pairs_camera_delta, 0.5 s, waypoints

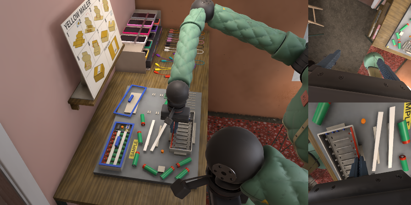R 83 116 1081, -2 74 67, -98 -13 12, 3. L 129 237 542, 2 74 67, 4 -67 74, 110. Camera 865, -2 -74 -67

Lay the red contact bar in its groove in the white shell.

R: position x=+0 y=-1 z=-1 grip=+7 | L: position x=+0 y=+0 z=+0 rotation rx=-0.1 ry=+0.0 rz=+0.0
